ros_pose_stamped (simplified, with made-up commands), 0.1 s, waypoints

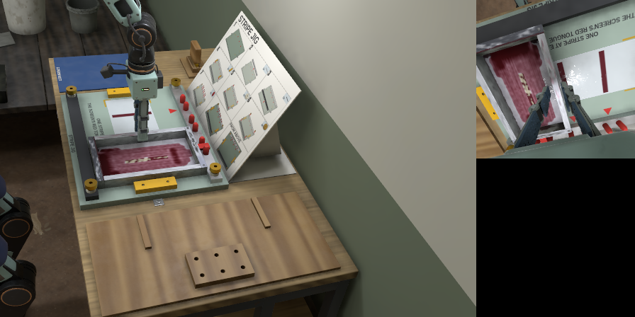R 475 -45 60, 0 0 -100, -1 100 0, 28. Base. Camera 251 -1200 943, 31 71 -63, 94 -31 12
pose: {position: {x: 0.4754, y: -0.0453, z: 0.0604}, orientation: {x: -0.004, y: 1.000, z: 0.000, w: 0.001}}
gripper: {position: 0.0284}
base: {forward: 0.0000, left: 0.0000, turn_left: 0.000}

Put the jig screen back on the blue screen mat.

pose: {position: {x: 0.4757, y: -0.0453, z: 0.0570}, orientation: {x: -0.004, y: 1.000, z: -0.002, w: -0.002}}
base: {forward: -0.0004, left: -0.0002, turn_left: -0.001}
